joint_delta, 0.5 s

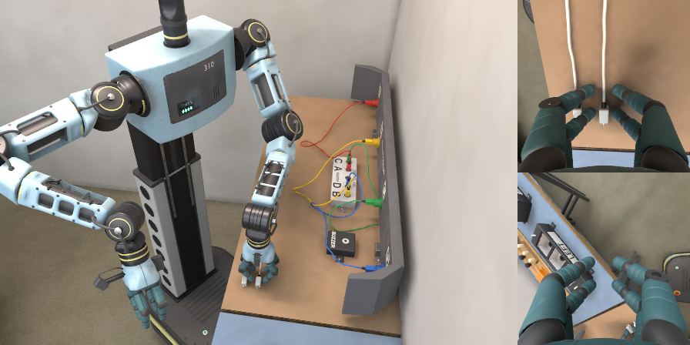R joints 49 96 -70 128 56 -60 -124, 414 -417 178, 38 -18 -91, -90 16 -41, 22, tips 19 -19 131, 19 19 131, -19 19 131, -19 -19 131. L joints 46 -9 -73 58 41 -84 -80, 422 -94 16, 0 0 -100, 79 61 -1, 22, tips 19 19 131, 19 -19 131, -19 -19 131, -19 19 131. Torso joints 841. Base. Camera 973 -634 1062, -53 53 -66, 71 70 -2

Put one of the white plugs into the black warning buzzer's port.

R500500500500500500500499t500499500i500500500m500500500r500500500 L499501499501499501501487t500492500i500507500m500506500r500493500
